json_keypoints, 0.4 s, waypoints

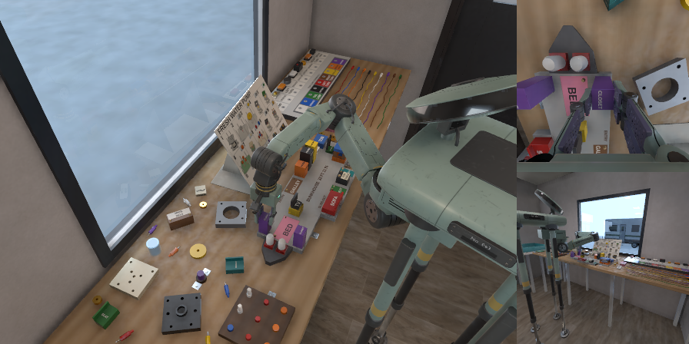R 516 219 884, 0 1 -100, 94 34 1, 31. Base. Camera -27 766 1814, 53 -50 -69, -69 -72 0
{"arm": {"points": [515.1, 218.1, 1003.9, 491.6, 210.2, 883.7, 539.6, 227.3, 884.0]}, "base": [0.0, 0.0, 0.000]}

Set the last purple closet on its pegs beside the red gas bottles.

{"arm": {"points": [515.0, 218.3, 1003.9, 486.8, 208.6, 883.7, 544.4, 229.1, 884.1]}, "base": [0.0, -0.2, 0.000]}
